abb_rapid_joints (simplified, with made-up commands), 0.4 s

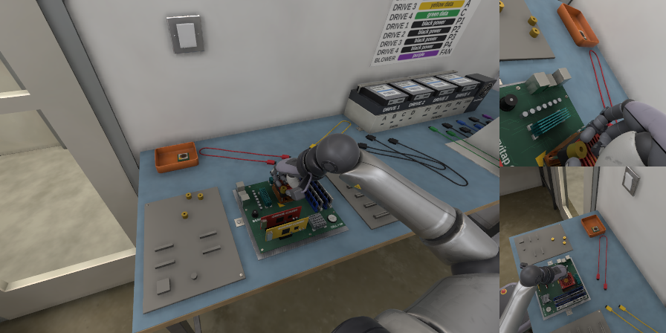R joints 148 104 52 129 78 79 -156, 404 -305 59, 0 0 -100, 100 9 0, 11, tips 14 23 90, 15 56 91, 6 37 62, -9 33 55. Torso joints 653. Base. Head -30 42. Camera 122 -44 476, 64 -37 -67, -50 -87 0
MoveAbsJ [148.4,103.8,51.9,129.2,77.7,78.5,-156.3], v10, fine, tool0;
g_MoveTo 11.0;
Set_thumb [14.1,22.6,90.2];
Set_index [14.7,55.9,91.4];
Set_middle [5.6,36.5,62.0];
Set_ring [-8.9,33.3,55.0];
Set_torso [652.6];
Set_base [0.0,0.0,0.0];
Set_head [-30.1,42.0];

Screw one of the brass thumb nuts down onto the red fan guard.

MoveAbsJ [148.4,103.7,51.8,128.9,78.0,78.5,-156.7], v10, fine, tool0;
g_MoveTo 4.1;
Set_thumb [14.1,27.6,90.3];
Set_index [14.7,50.9,91.4];
Set_middle [5.6,36.5,62.1];
Set_ring [-8.9,33.5,54.7];
Set_base [-0.1,-0.2,0.0];
Set_head [-30.2,42.0];
